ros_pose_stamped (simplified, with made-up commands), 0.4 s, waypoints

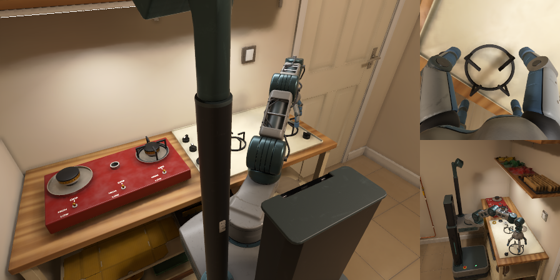R 487 -521 78, 0 0 -100, 100 -8 0, 157, tips 0 -88 157, 88 0 158, 0 88 158, -88 0 157. Base. Camera -341 304 711, 74 -35 -57, -45 -89 -3
pose: {position: {x: 0.4871, y: -0.5214, z: 0.0784}, orientation: {x: -0.735, y: -0.678, z: -0.001, w: 0.001}}
gripper: {position: 0.1572}
thumb: {thumb_x: 0.0000, thumb_y: -0.0883, thumb_z: 0.1572}
index: {index_x: 0.0881, index_y: 0.0000, index_z: 0.1576}
middle: {middle_x: 0.0000, middle_y: 0.0878, middle_z: 0.1576}
ring: {ring_x: -0.0880, ring_y: 0.0000, ring_z: 0.1573}
base: {forward: 0.0000, left: 0.0000, turn_left: 0.000}

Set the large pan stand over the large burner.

pose: {position: {x: 0.4869, y: -0.5218, z: 0.0464}, orientation: {x: -0.735, y: -0.678, z: -0.001, w: 0.001}}
gripper: {position: 0.1284}
thumb: {thumb_x: 0.0000, thumb_y: -0.0723, thumb_z: 0.1612}
index: {index_x: 0.0640, index_y: 0.0000, index_z: 0.1626}
middle: {middle_x: 0.0000, middle_y: 0.0639, middle_z: 0.1626}
ring: {ring_x: -0.0640, ring_y: 0.0000, ring_z: 0.1623}
